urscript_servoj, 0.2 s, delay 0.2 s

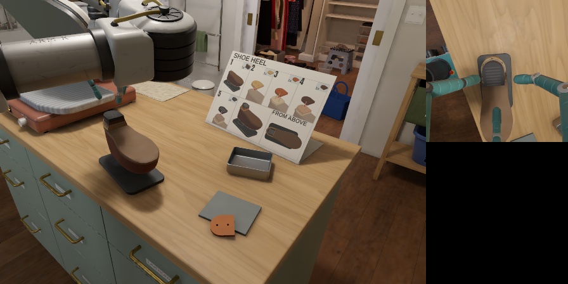R joints 92 26 -77 112 96 -102 133, 504 -6 221, 1 -1 -100, 69 -72 1, 63, tips 0 -38 199, 33 19 199, -33 19 199. Torso joints 428. Base. Camera 44 -703 543, 69 51 -51, 61 -79 4
servoj([1.6133, 0.4556, -1.3480, 1.9590, 1.6794, -1.7888, 2.3197])
rq_move(163)
set_thumb([0.000, -0.038, 0.199])
set_index([0.033, 0.019, 0.199])
set_middle([-0.033, 0.019, 0.199])
set_torso([0.428])
set_base([0.000, 0.000, 0.0000])

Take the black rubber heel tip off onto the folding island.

servoj([1.6255, 0.4478, -1.3772, 1.9550, 1.6884, -1.7580, 2.3246])
set_index([0.032, 0.019, 0.199])
set_base([0.000, 0.000, 0.0003])
